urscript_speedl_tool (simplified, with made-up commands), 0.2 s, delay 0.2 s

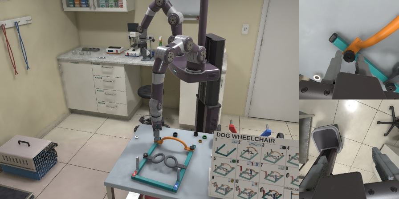R -65 563 1969, 0 100 0, -22 0 97, 94. L 20 840 1198, 0 100 1, 13 1 -99, 32. Base. Camera 898, -1 44 90, 100 2 0

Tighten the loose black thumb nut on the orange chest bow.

right: speedl(in_tool([-0.002, 0.000, -0.001, 0.00, 0.00, 0.00]), a=5)
right: rq_move(0)
left: speedl(in_tool([0.001, -0.002, 0.017, 0.00, 0.00, 0.01]), a=5)
left: rq_move(255)
set_base([0.000, 0.000, 0.00])
